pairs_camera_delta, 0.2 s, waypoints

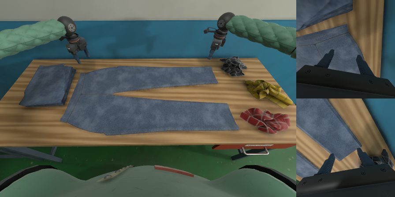R 430 -304 860, -1 58 81, 43 -73 53, 70. L -433 -269 838, 0 58 82, 43 -74 52, 70. Base. Head 0 54. Camera 1495, 0 -57 -82

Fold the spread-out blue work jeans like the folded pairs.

R: position x=+20 y=+16 z=+55 rotation rx=+0.2 ry=-9.1 rz=-13.5 grip=-8 | L: position x=-28 y=+25 z=+49 rotation rx=+0.3 ry=-9.3 rz=-13.3 grip=-8 | base forward=+0 left=+0 turn_left=+0.0 | head pan=+1.0 tilt=-0.3
